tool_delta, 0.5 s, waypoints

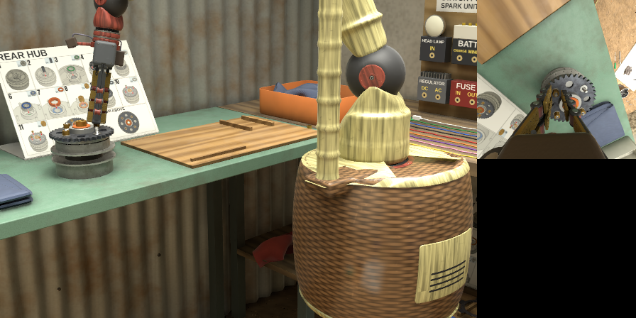R -350 337 1591, -16 97 -16, 21 -13 -97, 21. Base. Camera 1306, 0 27 96, 100 1 0

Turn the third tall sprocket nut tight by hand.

R501501504508499431488 B500500500
